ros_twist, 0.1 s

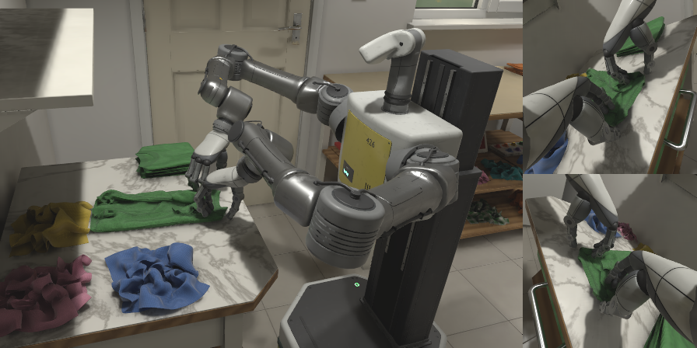R 509 -111 827, 7 5 -100, 81 58 9, 37, tips 14 24 134, 25 78 135, 7 78 135, -12 78 131. L 511 8 828, 7 -5 -100, -80 59 -9, 38, tips 14 -23 134, 25 -78 135, 7 -78 135, -11 -78 131. Base. Camera 739 922 1457, -30 -82 -49, -95 31 5

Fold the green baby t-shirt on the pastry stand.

right_twist: {linear: {x: 0.004, y: 0.002, z: -0.007}, angular: {x: 0.00, y: 0.00, z: 0.00}}
right_gripper: {position: 0.037}
right_thumb: {thumb_x: 0.000, thumb_y: 0.000, thumb_z: 0.000}
right_index: {index_x: 0.000, index_y: 0.000, index_z: 0.000}
right_middle: {middle_x: 0.000, middle_y: 0.000, middle_z: 0.000}
right_ring: {ring_x: 0.000, ring_y: 0.000, ring_z: 0.000}
left_twist: {linear: {x: 0.000, y: -0.003, z: -0.014}, angular: {x: 0.00, y: 0.00, z: 0.00}}
left_gripper: {position: 0.038}
left_thumb: {thumb_x: 0.000, thumb_y: 0.000, thumb_z: 0.000}
left_index: {index_x: 0.000, index_y: 0.000, index_z: 0.000}
left_middle: {middle_x: 0.000, middle_y: 0.000, middle_z: 0.000}
left_ring: {ring_x: 0.000, ring_y: 0.000, ring_z: 0.000}
cmd_vel: {linear: {x: 0.000, y: 0.000}, angular: {z: 0.00}}
